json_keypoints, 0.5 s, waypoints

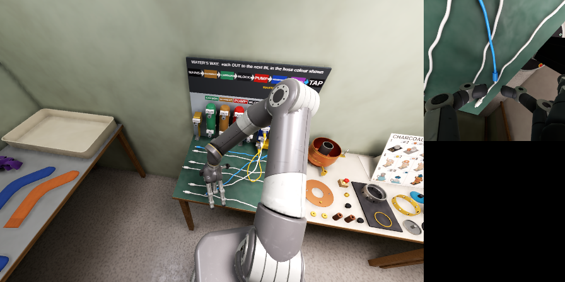R 454 100 844, -14 15 -98, -97 -23 11, 24, tips 0 -25 158, 30 124 157, 0 22 160, -30 123 159. Base. Head -8 48. Camera 18 146 1711, 66 -9 -74, -14 -99 0
{"arm": {"points": [471.1, 82.5, 961.9, 474.9, 105.2, 842.1, 432.6, 95.0, 846.8], "thumb": [0.0, -24.9, 158.0], "index": [30.3, 124.5, 156.6], "middle": [0.0, 22.2, 160.1], "ring": [-30.3, 122.7, 158.9]}, "base": [0.0, 0.0, 0.000], "head": [-0.141, 0.838]}

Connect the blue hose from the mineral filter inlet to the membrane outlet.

{"arm": {"points": [472.3, 86.3, 909.2, 471.7, 109.3, 789.4, 432.4, 90.9, 794.0], "thumb": [0.0, -25.2, 157.8], "index": [30.3, 124.2, 157.2], "middle": [0.0, 21.7, 160.4], "ring": [-30.3, 125.2, 156.4]}, "base": [0.1, 0.0, 0.000]}
